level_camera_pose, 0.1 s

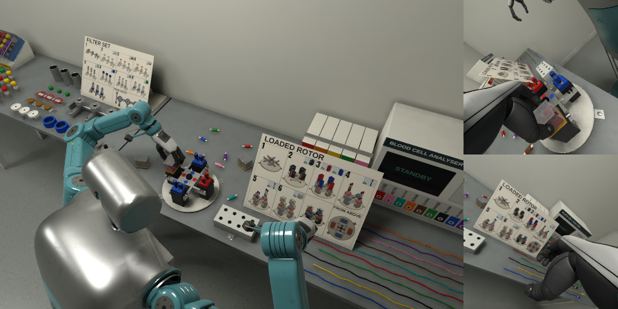R 160 780 400, 0 100 0, 70 0 71, 51, tips 15 14 124, 21 79 125, 4 80 125. L -232 963 846, 4 100 0, -89 3 45, 33, tips 16 -24 124, 21 -72 125, 5 -72 125. Base. Camera 1092, 0 74 68, 100 0 0
R540695350500600500570500571051t500500500i500500500m500500500 L442741462504600500411503545033t500500500i500500500m500500500 B500500500

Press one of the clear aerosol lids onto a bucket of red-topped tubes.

R540695350500600500571500571051 L442744462503600499411503545019t504465487i500524492m500514496
